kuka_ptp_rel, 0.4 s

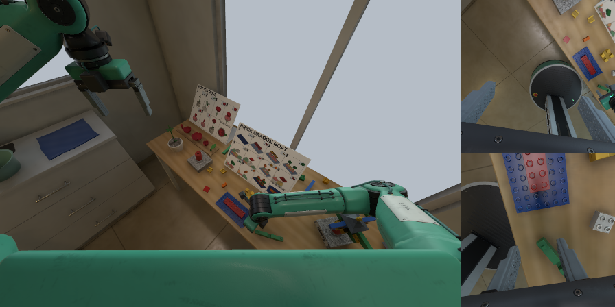R joints 48 36 -98 121 43 -82 44, 330 -104 97, 1 -1 -100, 74 -68 1, 48. L joints 94 55 -65 113 105 -115 62, 490 286 578, 0 0 -100, 0 -100 0, 110. Torso joints 790. Base. Camera 132 0 826, 64 0 -77, 0 -100 0

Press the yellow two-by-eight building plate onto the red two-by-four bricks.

R: PTP_REL {A1 -4.07, A2 10.35, A3 -5.60, A4 9.88, A5 -9.44, A6 2.02, A7 3.12}
L: PTP_REL {A1 0.05, A2 -0.08, A3 0.00, A4 -0.07, A5 0.02, A6 -0.05, A7 0.02}
